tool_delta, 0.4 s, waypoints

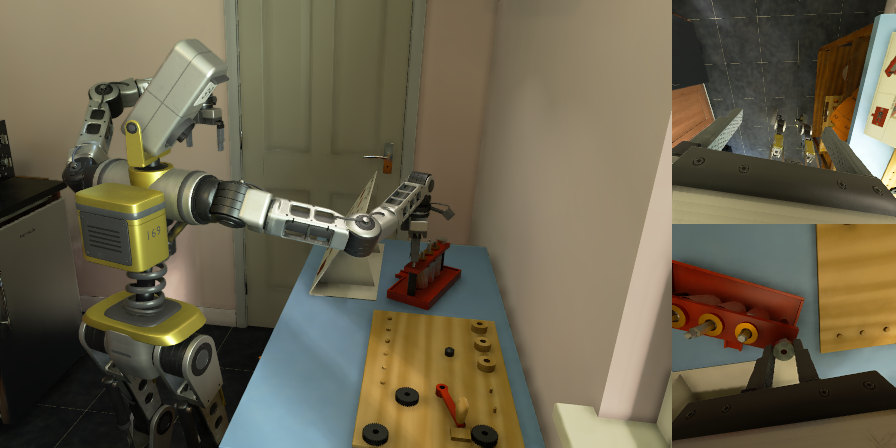R 239 619 1422, 0 100 -1, -7 -1 -100, 26. L -414 399 1763, 0 100 0, 92 0 -39, 110. Base. Camera 1626, 1 35 94, 100 -3 0

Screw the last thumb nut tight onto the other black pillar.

R501501502500500499474 L500500500 B500500500
